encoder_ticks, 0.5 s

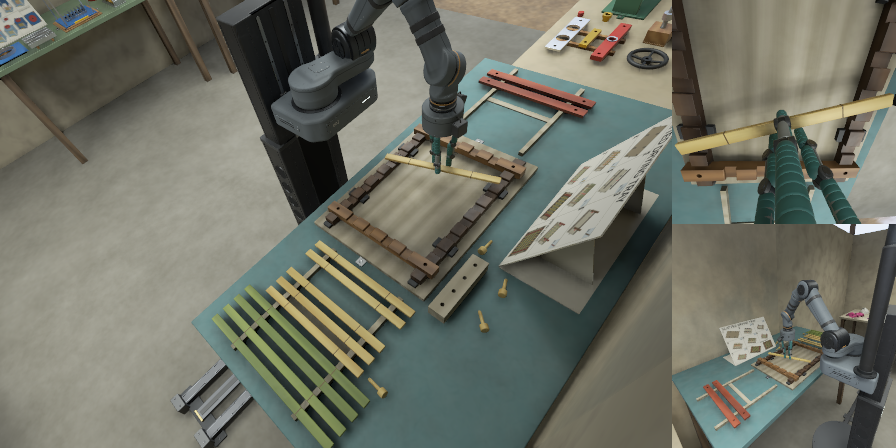R joints -79 89 34 109 -11 43 21, 441 90 58, 0 0 -100, -68 -74 0, 30. Torso joints 759. Base. Camera 898 -584 869, -53 33 -78, 70 69 -18
1154,3062,2435,3293,1924,2534,2286,30,759,0,0,2048

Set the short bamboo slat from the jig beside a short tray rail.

1091,3013,2461,3254,1918,2551,2580,20,758,0,0,2048
